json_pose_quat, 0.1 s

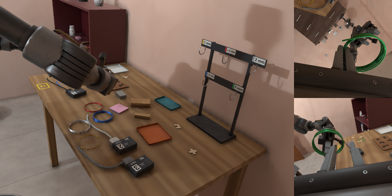R 528 -81 1068, 6 100 -7, 100 -7 -6, 32. L 458 2 1017, 5 -99 -10, 50 -6 86, 3. Base. Camera 121 -1048 1462, 55 70 -46, 81 -59 7
{"right": {"position": [0.528, -0.081, 1.068], "rotation": [0.483, -0.548, -0.483, -0.483], "gripper": 0.032}, "left": {"position": [0.458, 0.002, 1.017], "rotation": [0.653, 0.710, 0.210, -0.158], "gripper": 0.003}, "base": [0.000, 0.000, 0.000]}

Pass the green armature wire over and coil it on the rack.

{"right": {"position": [0.528, -0.072, 1.069], "rotation": [0.497, -0.512, -0.496, -0.495]}, "left": {"position": [0.456, 0.000, 1.025], "rotation": [0.677, 0.689, 0.188, -0.180], "gripper": 0.000}}
